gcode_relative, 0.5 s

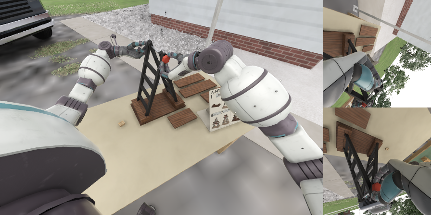R 624 316 1182, 50 87 1, -48 28 -83, 27, tips 22 34 152, 34 80 155, 8 82 154. L 733 541 1166, 21 -82 54, -53 36 76, 0, tips 21 -48 153, 25 -67 155, 9 -56 79. Base. Head 34 50. Camera 162 43 1471, 53 35 -77, 55 -83 0

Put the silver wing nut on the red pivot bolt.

T1 G91 G1 X0.0 Y0.0 Z0.0 A0.0 B0.0 C0.0 S11.9
T2 G91 G1 X-1.9 Y-3.7 Z-0.4
